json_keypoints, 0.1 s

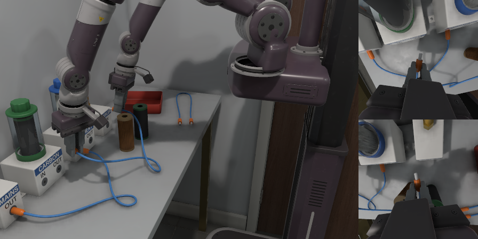R 511 80 922, 19 11 -98, 10 -99 -10, 14. L 501 361 923, 19 -9 -98, -41 -91 0, 14. Base. Camera 13 1001 1382, 26 -86 -44, -95 -30 0
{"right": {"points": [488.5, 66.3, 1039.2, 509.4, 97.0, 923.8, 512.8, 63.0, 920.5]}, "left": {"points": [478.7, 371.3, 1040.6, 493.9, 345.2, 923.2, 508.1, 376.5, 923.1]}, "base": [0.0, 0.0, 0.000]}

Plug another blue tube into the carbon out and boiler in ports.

{"right": {"points": [500.4, 53.8, 994.9, 522.8, 77.9, 879.0, 524.8, 57.8, 877.0]}, "left": {"points": [490.2, 359.1, 996.3, 509.2, 340.1, 878.9, 517.5, 358.3, 879.0]}, "base": [0.1, 0.0, 0.000]}
